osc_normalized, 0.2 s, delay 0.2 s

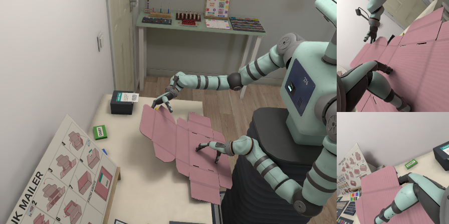R 570 -98 164, -9 97 -24, 94 0 -34, 81, tips 13 -10 103, 17 90 104, 4 89 106. L 342 2 14, 34 -1 -94, -85 42 -31, 81, tips 13 11 103, 18 -89 104, 3 -91 105. Base. Camera 540 779 907, 0 -77 -64, -100 -4 6

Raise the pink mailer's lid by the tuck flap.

[-0.044, 0.002, 0.025, 0.000, 0.000, 0.000, -1.00, 0.000, 0.000, 0.000, 0.000, 0.000, 0.000, 0.000, 0.000, 0.000, 0.006, 0.002, -0.007, 0.004, 0.170, -0.002, -0.82, 0.000, 0.000, 0.000, 0.000, 0.000, 0.000, 0.000, 0.000, 0.000, 0.000, 0.000, 0.000]
